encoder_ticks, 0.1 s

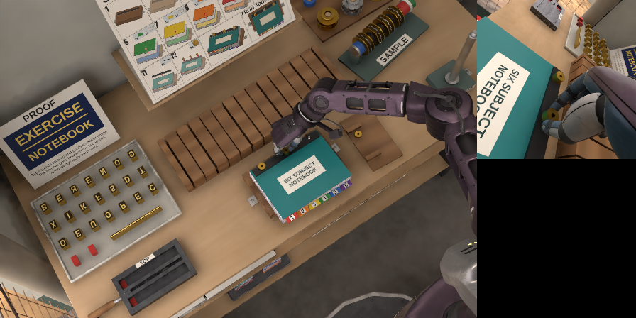R joints 76 36 -94 69 114 -48 -53, 570 -101 88, 0 2 -100, 30 95 2, 3, tips 13 31 104, 13 56 105, 6 37 53, -9 35 48, -18 34 43. Torso joints 689. Base. Camera 140 264 1413, 34 -18 -92, -64 -76 -9
2917,2456,981,2839,3348,1504,1448,3,13,31,104,13,56,105,6,37,53,-9,35,48,-18,34,43,689,0,0,2048

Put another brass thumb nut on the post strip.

2916,2455,981,2838,3347,1504,1447,10,11,26,104,14,61,105,6,37,55,-9,34,50,-18,33,45,689,0,0,2048
